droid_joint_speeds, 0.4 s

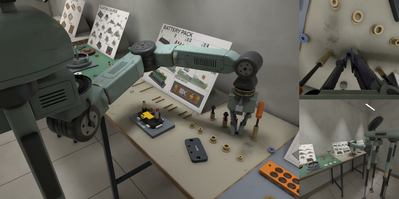R joints -26 99 86 96 80 93 82, 711 -201 22, 0 0 -100, -46 89 0, 9. Torso joints 586. Base. Camera 87 -585 572, 48 71 -52, 81 -59 -5

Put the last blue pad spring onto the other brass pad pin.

[-0.14, 0.21, -0.28, 0.03, -0.25, 0.23, 0.12, 0.95, 0.000, 0.000, 0.000, 0.000]
